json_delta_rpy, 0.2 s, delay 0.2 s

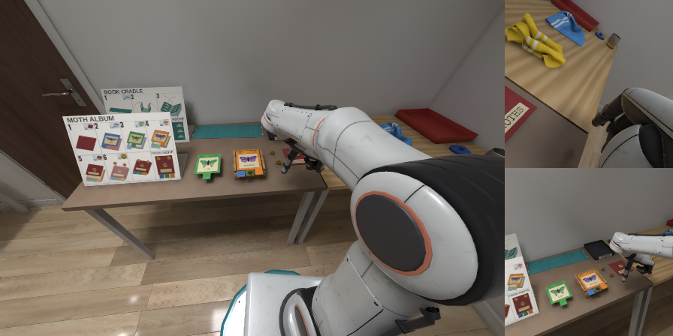R 531 -25 99, 2 -3 -100, 15 -99 4, 98, tips 22 -15 175, 22 147 177, 9 62 105, -14 57 94, -31 55 85. Base. Camera 21 162 594, 71 4 -70, 6 -100 0

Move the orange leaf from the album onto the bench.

{"base": {"forward": -10.7, "left": 0.0, "turn_left": 0.0}}
